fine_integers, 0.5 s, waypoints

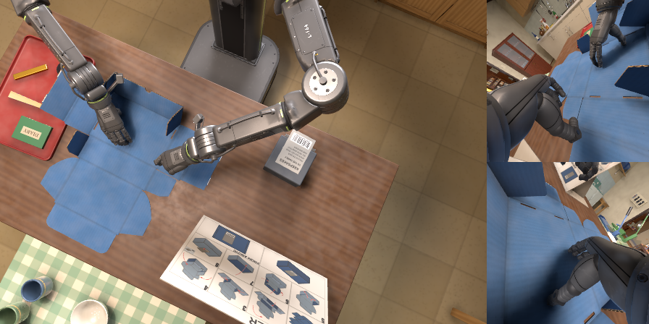R 535 -98 13, 3 2 -100, 71 70 3, 81, tips 13 -10 103, 18 89 104, 4 91 105, -10 90 102, -23 88 86. L 570 113 92, 8 -10 -99, -65 75 -13, 28, tips 13 -11 91, 13 -67 91, 5 -37 62, -8 -34 55, -18 -32 49. Base. Camera 607 341 1047, -12 -5 -99, -41 91 1
53541,-9791,1284,12069,28799,408,8060,1271,-1006,10277,1761,8896,10399,369,9129,10544,-1050,8971,10248,-2335,8771,8581,56988,11311,9223,-10873,28945,-1916,2823,1287,-1108,9097,1306,-6702,9098,544,-3680,6182,-802,-3401,5521,-1769,-3225,4944,0,0,0

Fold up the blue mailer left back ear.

53442,-9868,-201,12173,28976,-41,7259,1468,-563,10374,1763,8887,10402,261,8502,10744,-1047,8968,10251,-2340,8758,8592,64998,13765,1841,-9643,29494,-1496,2843,1281,-1104,9097,1279,-6769,9088,545,-3682,6192,-806,-3350,5547,-1760,-3274,4989,1,3,2
